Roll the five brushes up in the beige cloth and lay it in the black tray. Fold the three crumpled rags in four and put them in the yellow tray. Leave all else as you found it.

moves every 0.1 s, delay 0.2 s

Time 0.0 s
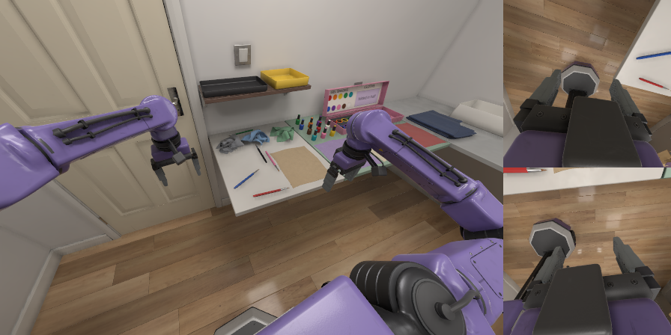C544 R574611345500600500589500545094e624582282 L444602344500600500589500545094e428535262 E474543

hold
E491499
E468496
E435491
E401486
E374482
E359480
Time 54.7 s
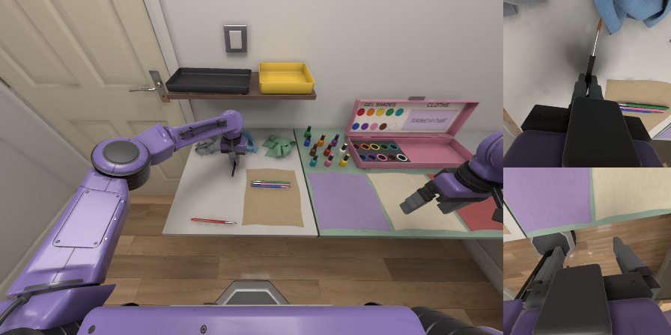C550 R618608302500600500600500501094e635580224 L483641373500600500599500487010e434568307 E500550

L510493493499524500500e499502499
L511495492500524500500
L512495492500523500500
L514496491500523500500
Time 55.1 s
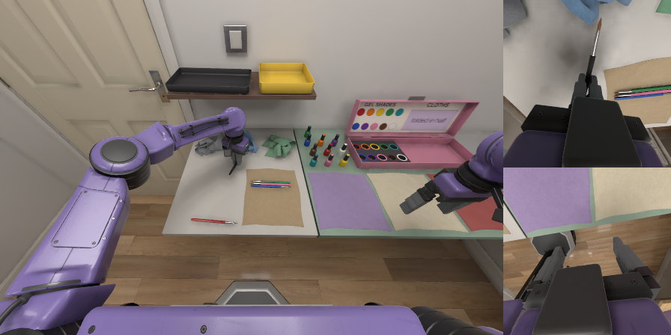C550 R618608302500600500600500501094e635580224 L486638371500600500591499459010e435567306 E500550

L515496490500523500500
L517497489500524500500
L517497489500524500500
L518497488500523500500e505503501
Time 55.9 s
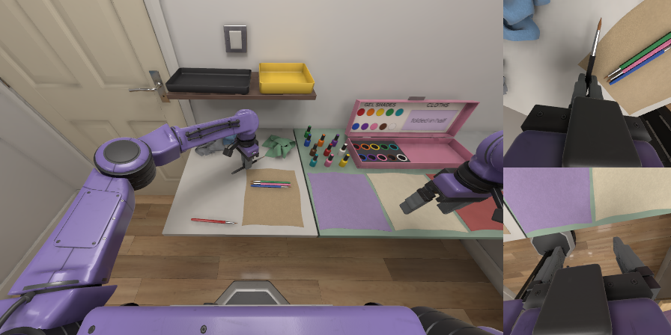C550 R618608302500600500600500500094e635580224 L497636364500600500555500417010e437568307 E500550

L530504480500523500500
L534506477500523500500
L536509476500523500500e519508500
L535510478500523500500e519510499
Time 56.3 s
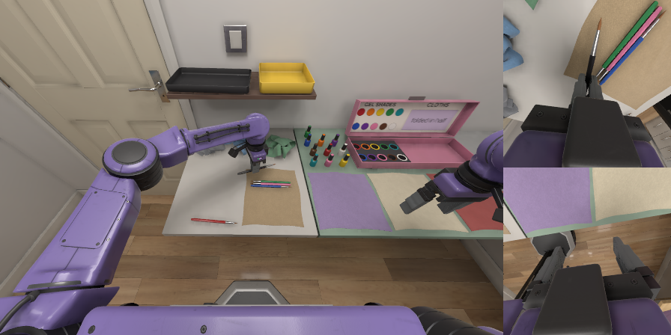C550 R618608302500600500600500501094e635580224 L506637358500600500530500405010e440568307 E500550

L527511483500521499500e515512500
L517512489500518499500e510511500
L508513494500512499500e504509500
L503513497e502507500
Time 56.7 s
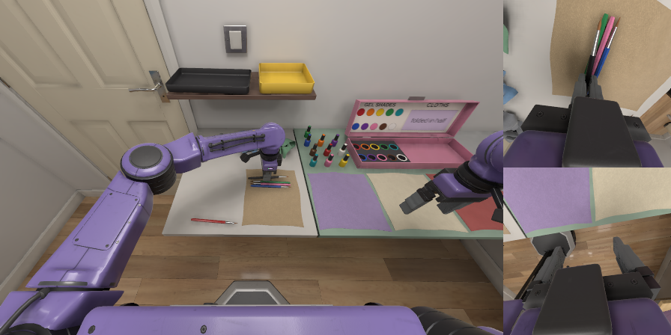C550 R618608302500600500600500500094e635580224 L517640351500600500503500400010e447571307 E500550

L500511499e502506501
L500509500e500506500
hold
hold
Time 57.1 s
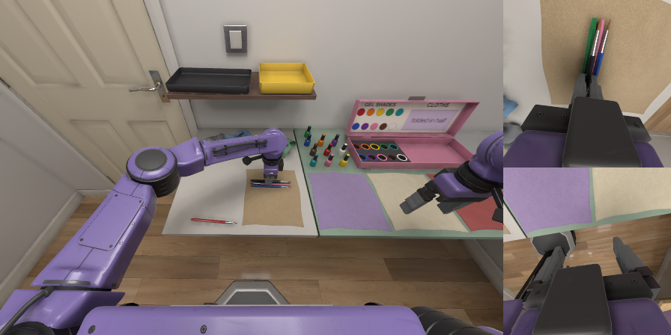C550 R618608302500600500600500501094e635580224 L518645350500600500496500400010e448574307 E500550

hold
hold
L500500500500500501505
hold
hold
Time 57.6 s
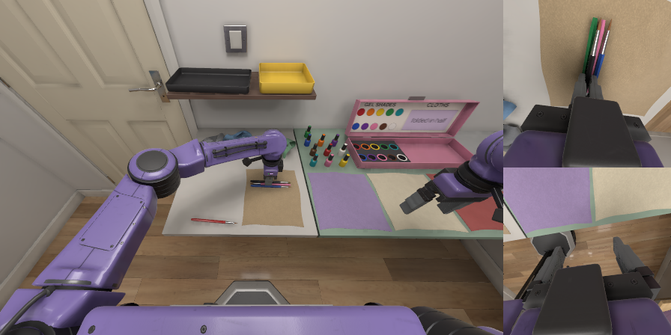C550 R618608302500600500600500500094e635580224 L518646350500600500496500400010e448575307 E500550

hold
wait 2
L499496500
L499492500
L499486499
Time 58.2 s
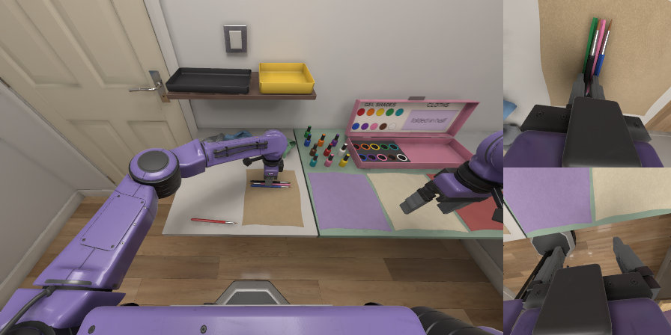C550 R618608302500600500600500501094e635580224 L518646350499600500496500400015e449575307 E500550

L496484497500500500503
L482485487
L465489476e453487501
L453494467
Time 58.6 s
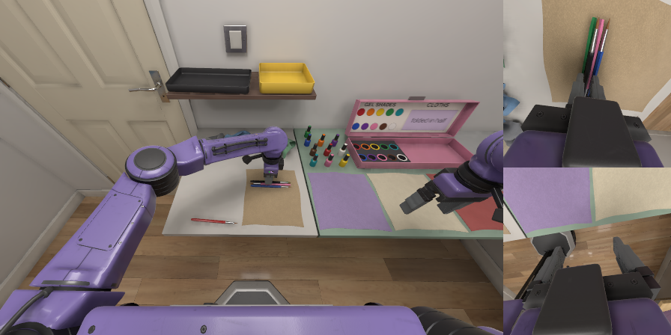C550 R618608302500600500600500500094e635580224 L517641350499600500495500400018e445571307 E500550

L447496464500500499504
L447497462
L448498461499500500500e440492484
L449499460e445494481
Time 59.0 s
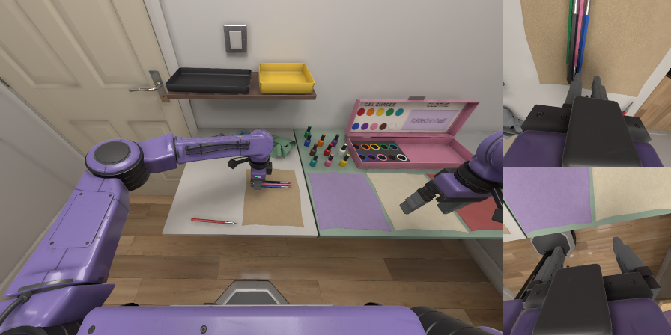C550 R618608302500600500600500501094e635580224 L502639339500600501496501400022e424566305 E500550

L448501460e446497477
L449502459499501501500e449497474
L449503458499502501503e450500470
L451504458e450503466
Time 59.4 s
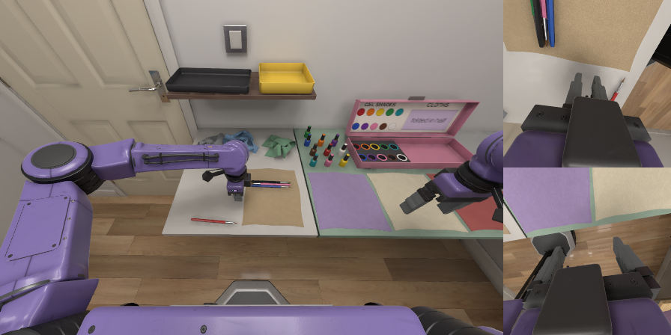C550 R618608302500600500600500501094e635580224 L485638326501600501496501400022e405565297 E500550

L453505460499502501500
L465510469
L479514482
L492518492
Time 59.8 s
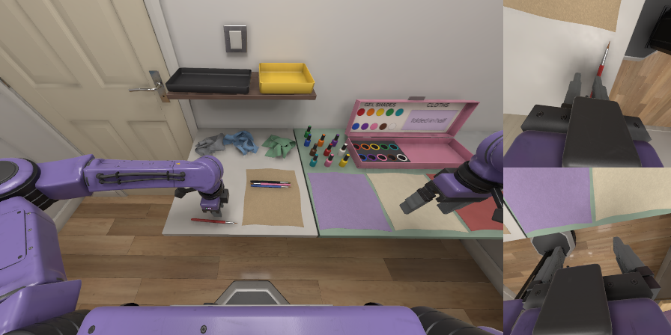C550 R618608302500600500600500501094e635580224 L470639313501600501494501400025e392566288 E500550

L498518498
L500516499
L499512499
L499507499
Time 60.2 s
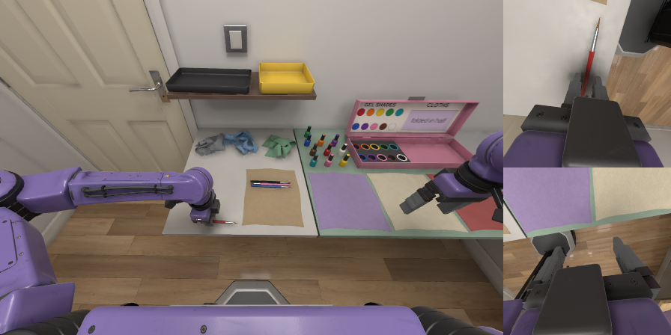C550 R618608302500600500600500500094e635580224 L465645309500600500493500400025e388568284 E500550

hold
hold
hold
L500500500500501500494
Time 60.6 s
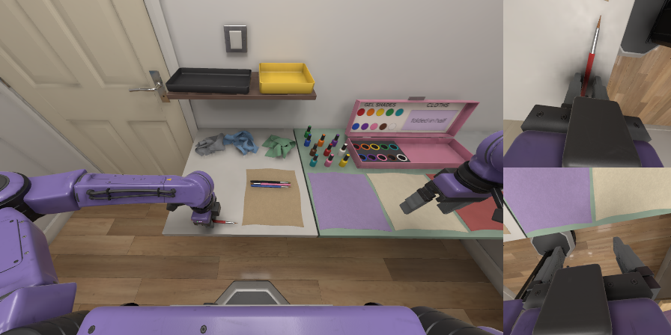C550 R618608302500600500600500500094e635580224 L465648308500600500493500400025e388569285 E500550

hold
hold
L500500500500500500494
hold
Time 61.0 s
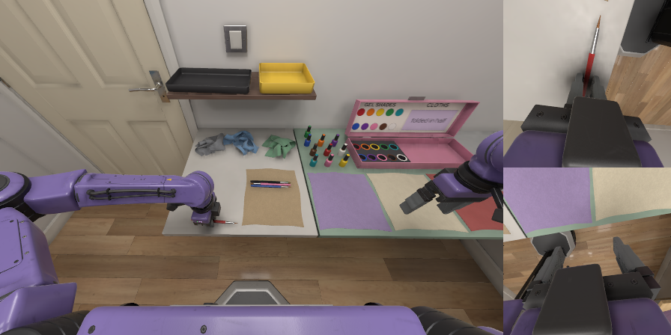C550 R618608302500600500600500500094e635580224 L465648308500600500492500400019e388569285 E500550

L500500500500500500496
hold
L500500500500500500497
hold
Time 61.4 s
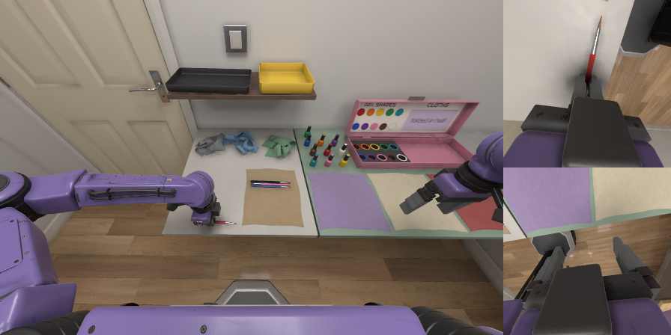C550 R618608302500600500600500501094e635580224 L465648308500600500492500400010e388569285 E500550

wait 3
L500494500
L501487501e498497498
L506478505
L513473509500499500500
L527474520
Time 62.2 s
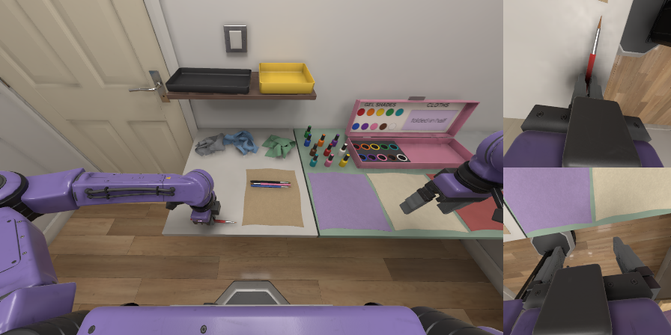C550 R618608302500600500600500501094e635580224 L465645309500600500492500400010e388568285 E500550

L540479529500498500500e537488529
L550486536
L553490538
L553494539500499499500e554500529
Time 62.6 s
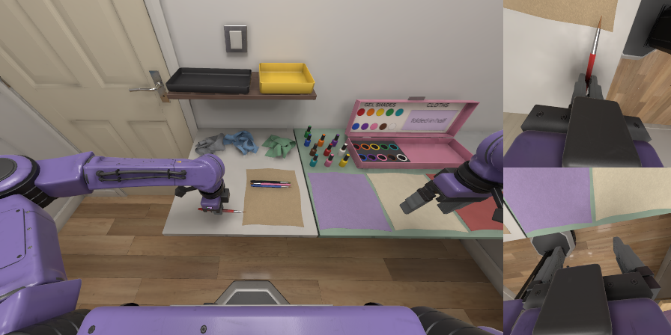C550 R618608302500600500600500501094e635580224 L475637316499600500494500400010e395564290 E500550

L553496539e555504525
L554500538e555508521
L554503539501499499500e559510518
L554507539e561513514
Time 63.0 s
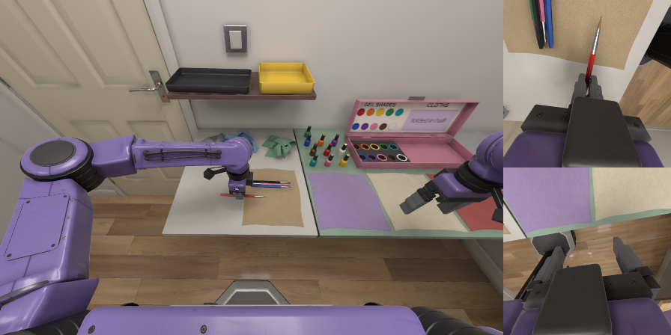C550 R618608302500600500600500500094e635580224 L493635329499600499495499400010e413563301 E500550

L552509538e560516509
L544512532e554518505
L535514525501499499500
L521516516
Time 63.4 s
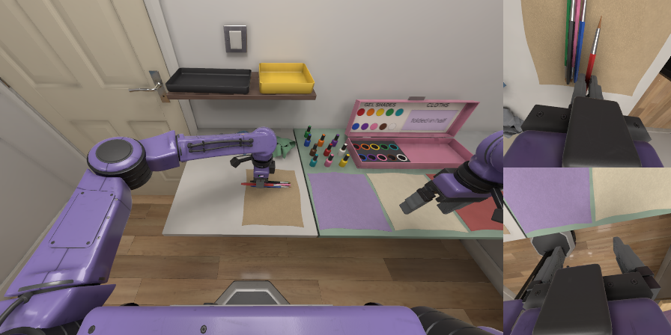C550 R618608302500600500600500500094e635580224 L511637343500600499495499400010e434567306 E500550

L509515508
L502513503
L500510501
L499506500
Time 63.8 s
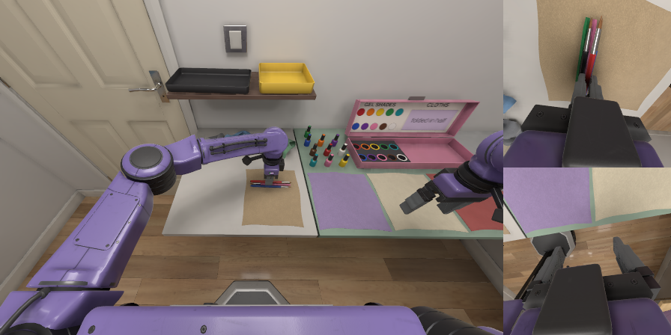C550 R618608302500600500600500501094e635580224 L518642348500600499496499400010e446572307 E500550

hold
hold
hold
hold
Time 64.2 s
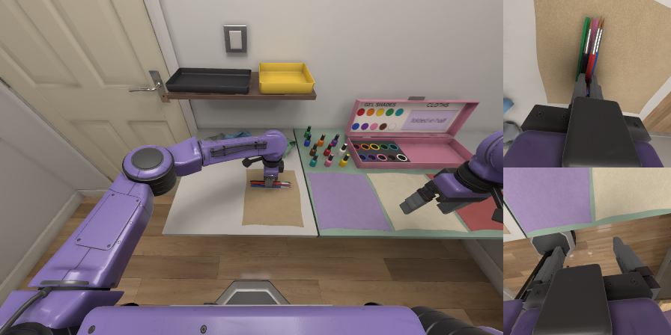C550 R618608302500600500600500501094e635580224 L518644348500600500496500400010e446573307 E500550

L500500500500500500505
hold
hold
hold
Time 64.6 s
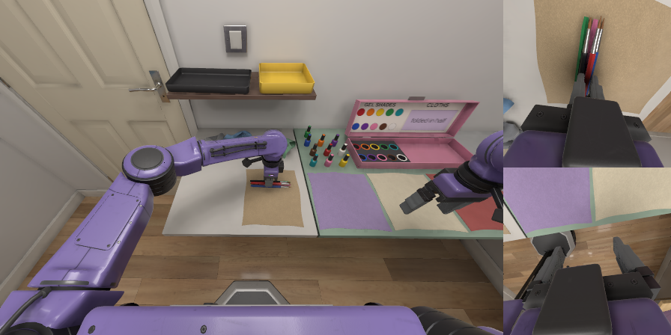C550 R618608302500600500600500501094e635580224 L518644348500600500496500400015e446573307 E500550

L500500500
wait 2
R497501502500500500497 L500495500
R494502506500500500490 L500490500500500500503
R489503511500498500500 L500486500
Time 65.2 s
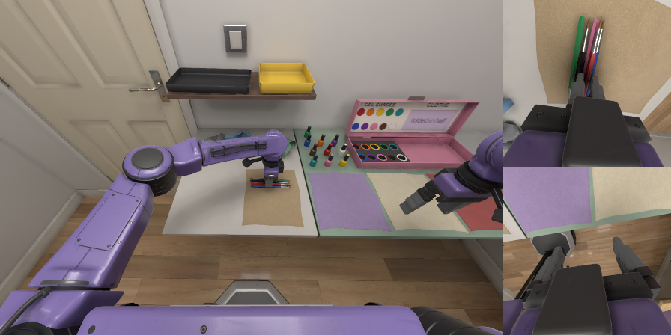C550 R618608302500600500600500500093e635580224 L518644348500600500496500400015e447573307 E500550

R484505516500495500495 L499487500
R478507521500489500500 L499491501
R474509524500483500495 L498495502
R470510527500479500500 L497498503
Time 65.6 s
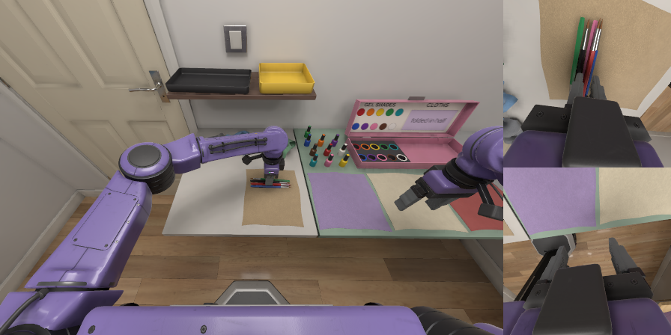C550 R614609306500600500600500504079e635579227 L518640348500600500496500400018e446571307 E500550

R467512530500478500494 L496500504500500500503
R464513532501477500500 L495500505
R461514534501477500495 L494500506
R459515535501477500500 L493500507
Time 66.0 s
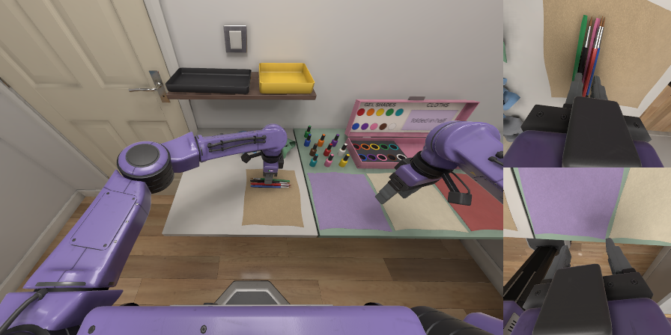C550 R604613315500600499596500528068e636575238 L517639349500600500496500400021e446570307 E500550

R458516537501477500495 L492500508e497505501
R456516538501477500500 L491500509
R456517538501476500495 L491500510500499500504
R455518538501476501500 L491500510
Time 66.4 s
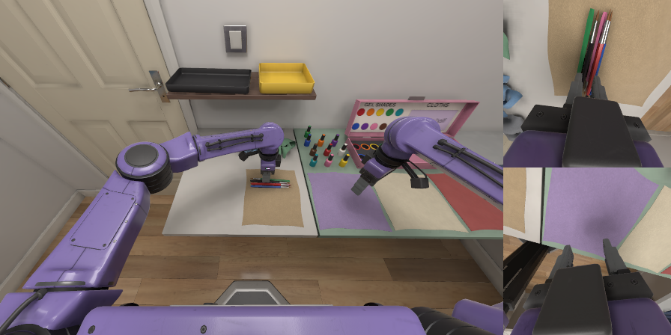C550 R590618327500600500585500553058e633571254 L515639351500600500496500400021e445571307 E500550

R456519537500477501495e475502549 L491501510
R456519536500477501500 L490501511
R457519536501477500495 L490501511500500500503
R458519534501477500500 L490501511
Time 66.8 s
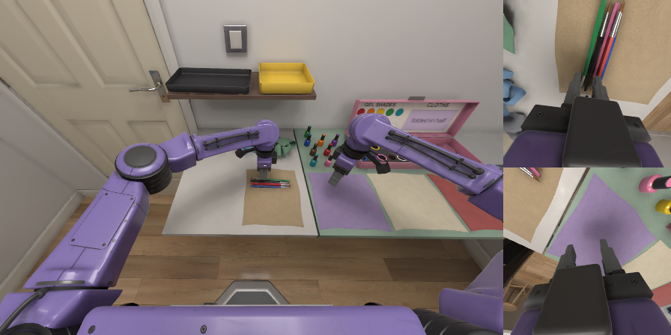C550 R575625340500600499567501574048e626569271 L512639355500600500497500400025e444572307 E500550

R459518533501477500495 L490500511
R461518530501477501500 L490500512
R464518529501477501495 L491500512
R467518525501477501500e470515525 L492500512
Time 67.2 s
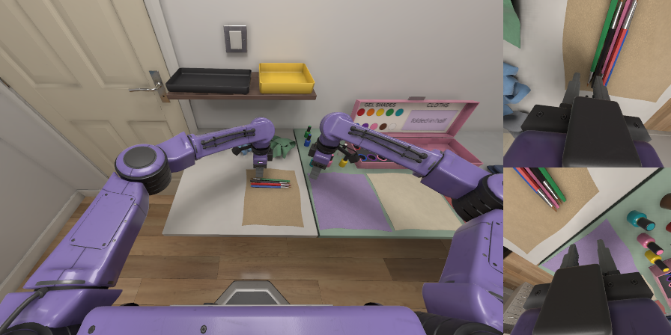C550 R561631352500600499544501590038e615571286 L508640359501600500497500400028e443572307 E500550

R470517523501477500500 L493501511500499500503
R474517519501481500500 L493502510
R478516516501486500497 L493505510
R480516514501490500500 L494509511
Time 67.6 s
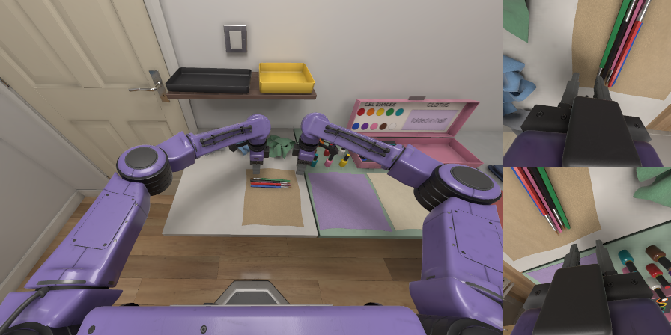C550 R549637360500600499519501598033e604575296 L505639363500600499498499400031e444573307 E500550

R482516512501492500500 L494514511
R485514510501494500500 L495514510
R489512507501495500500 L495512509
R493507504 L498507505
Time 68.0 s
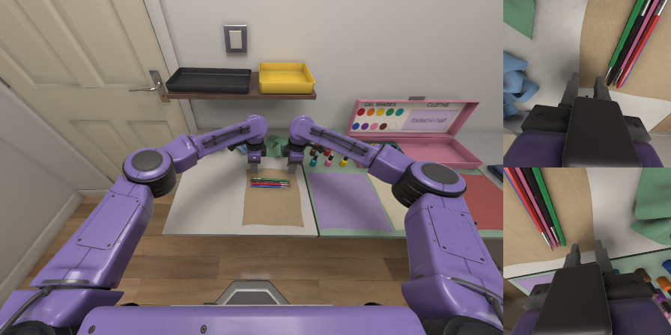C550 R542644366501600500505500600030e594579301 L503644367501600499498499400031e446576307 E500550

L499504502
hold
hold
hold
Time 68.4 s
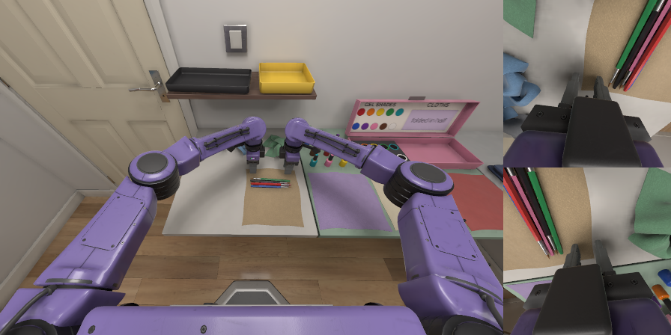C550 R540645367500600500503500600030e592580302 L502646368500600499498499400031e447577307 E500550

R500503500 L500502500501501500500
R501506500499500501500 L501505500
R501508500e499508500 L501508500
R500509501 L501509500500500501500
hold
R500503500
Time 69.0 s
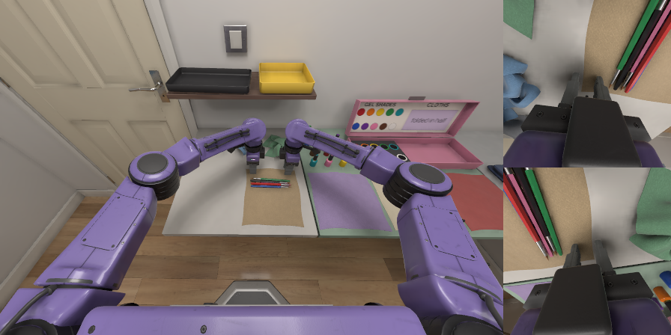C550 R540647367500600500503500600030e592581302 L503647368500600500497500400031e447578307 E500550

hold
hold
R500501500500500500495 L500503500500500500495
hold
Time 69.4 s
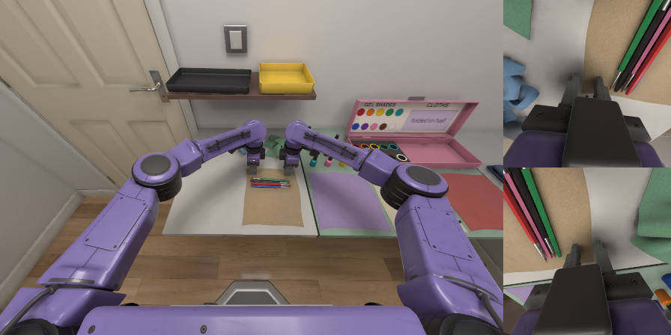C550 R540648367499600500503500600030e592582302 L503648369500600500497500400030e448578307 E500550

hold
R500501501500500500495 L500503500500500500495
hold
hold
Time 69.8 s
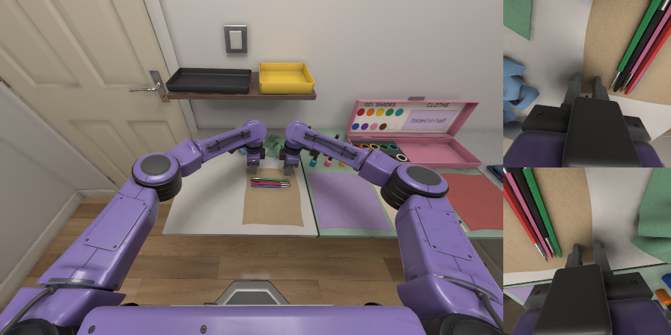C550 R540648367499600500503500600025e592582302 L503648369500600500497500400026e448579307 E500550

hold
hold
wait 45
R500501500500500500495 L500503500500500500494
hold
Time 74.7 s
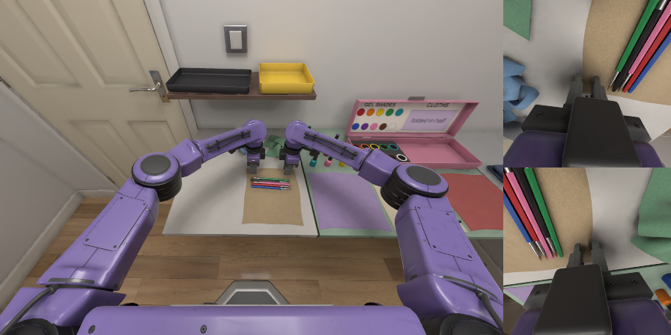C550 R540648367500600500503500600020e592582302 L503648369500600500497500400021e448579307 E500550

hold
hold
R500501501500500500495 L499503501500500500495
hold
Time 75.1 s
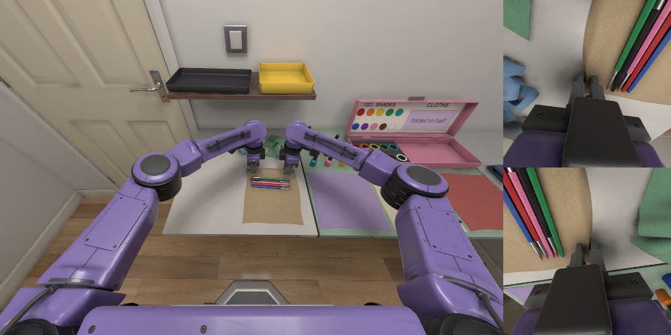C550 R540648367500600500503500600015e592582302 L503648369500600500497500400015e448578307 E500550

hold
hold
R500501500500500500497 L499503501500500500497
hold
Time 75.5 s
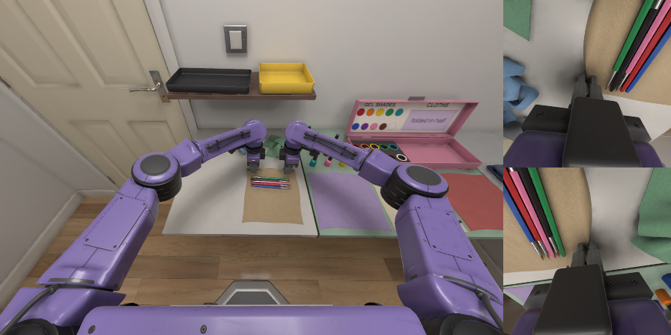C550 R540648367499600500503500600010e592582302 L503648369500600500497500400010e448579307 E500550

R500502500500500500497 L499503500500500500497
hold
hold
R501502501
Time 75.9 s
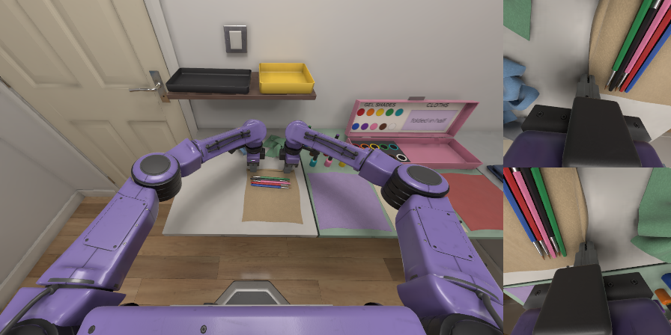C550 R540648367499600500503500600002e592582302 L503648369500600500497500400002e448579307 E500550

R501502501500500500497
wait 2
R500499500501500499500 L500499500501500501500e498502500
R500495499 L500496499502500501500
R501490498503501499500 L500490498503501500500
R501485496504501500500 L499485496504501500500
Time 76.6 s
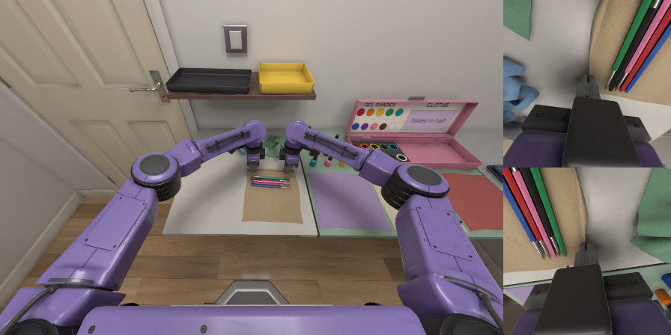C550 R540648367499600500502500600002e592582302 L503648369500600500497500400002e448579307 E500550

R500482494506501500500 L500482494505501499500
R500482492506501500500 L499482492506500500500
R500483491507501500500 L500483491507500500500
R500484491507500500500e516495491 L500484490507500500500
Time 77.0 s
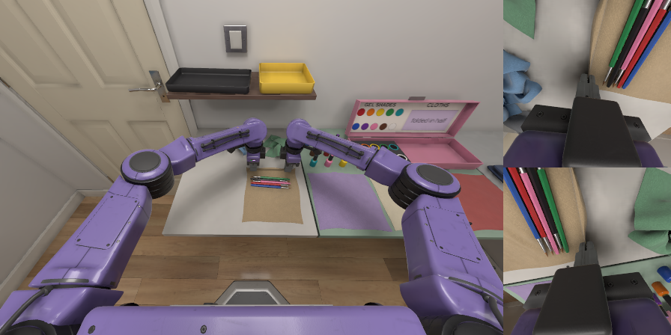C550 R540644366500600505503495600002e595579300 L503644367500600505496505400002e443576307 E500550

R500486488508500499500 L500486488508500499500
R500488487508500499500 L500488486508500499500
R500491485509500499500 L500491485509500499500
R500494484509500500500 L500494484509500500500e483490497
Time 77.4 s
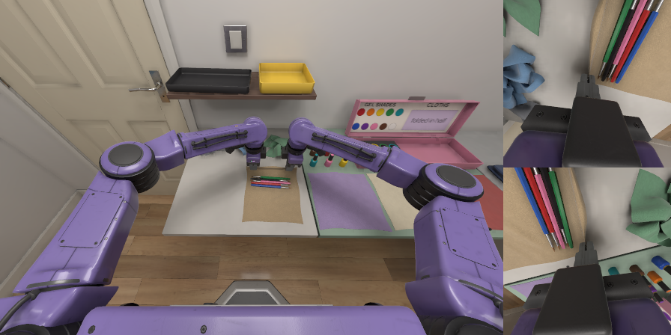C550 R540638362500599513504487599002e601577297 L503638364500599514496514401002e436570307 E500550

R500498483510500500500 L500498483509500500500e484493497
R501499483510500500500 L500499483510500500500
R500500483510500499500 L500500483510501500500
R500500483509500499500 L499500482510500500500
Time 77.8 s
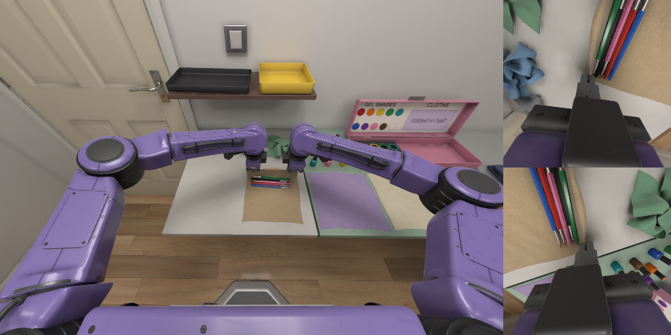C550 R540636357500597524504476597002e607575293 L503636359501597525496525403002e430566306 E500550

R500500482509500499500 L500500482509500499500
R500500483509500500500e512505488 L500501483509500499500e494495498
R500502483510500500500 L500502483510500499500e494496498
R500504483510500500500 L500504484510500500500
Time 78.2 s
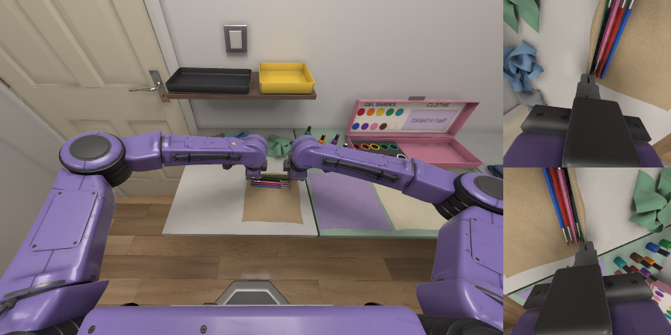C550 R540636351501593536504464593002e612575290 L503636352501593536496536407002e426563305 E500550

R500507484510500499500 L500507484509500500500
R500508485509500499500 L500509485509500500500
R500511486508500499500 L500511486509500500500
R500511488508500500500 L500511488508500500500
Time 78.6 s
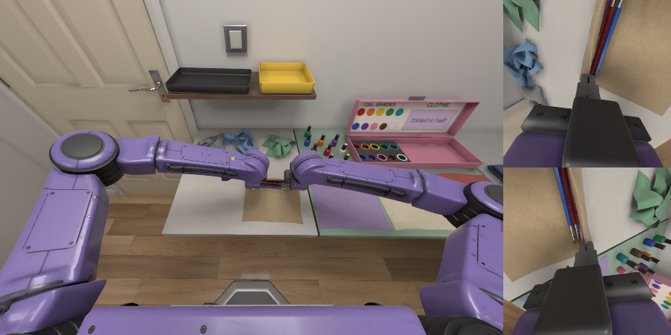C550 R540637345501589546504453588002e616577286 L503637347502588547496547412002e424561304 E500550

R500511489507500500500 L499510490507500500500
R500508492506500500500 L500508492505500500500
R500505495
hold
